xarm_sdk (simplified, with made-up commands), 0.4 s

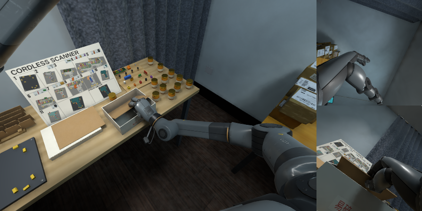R 613 0 89, 75 44 -50, 42 28 86, 0, tips 16 40 122, 24 55 124, 6 55 123, -14 43 56. L 431 -144 754, -26 -60 75, -63 70 35, 96, tips 17 13 122, 29 -106 123, 6 -107 125, -13 -40 67. Base. Camera 127 -18 613, 66 -15 -74, -22 -97 0
right.set_servo_cartesian([613.1, 0.4, 89.1, 120.3, 1.6, 121.3])
right.set_gripper_position(0)
right.move_thumb(16.3, 39.9, 122.1)
right.move_index(24.2, 54.7, 123.5)
right.move_middle(5.6, 54.8, 123.4)
right.move_ring(-13.6, 42.8, 56.1)
left.set_servo_cartesian([431.2, -144.3, 753.5, 24.6, -34.1, 27.4])
left.set_gripper_position(850)
left.move_thumb(16.9, 12.9, 121.9)
left.move_index(29.1, -106.0, 123.5)
left.move_middle(5.6, -106.9, 124.6)
left.move_ring(-13.1, -40.2, 67.0)
base.move(0.0, 0.0, 0.0)

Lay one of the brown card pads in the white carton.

right.set_servo_cartesian([613.1, 0.5, 89.3, 120.3, 1.6, 121.3])
right.move_thumb(16.9, 47.6, 119.6)
right.move_index(23.2, 47.0, 120.5)
right.move_middle(5.6, 49.4, 120.5)
right.move_ring(-13.4, 42.2, 56.6)
left.set_servo_cartesian([464.7, -128.1, 765.0, 23.3, 17.6, 1.7])
left.move_thumb(16.8, 12.6, 122.0)
left.move_ring(-13.5, -40.1, 67.8)
base.move(-0.2, 0.0, 0.0)
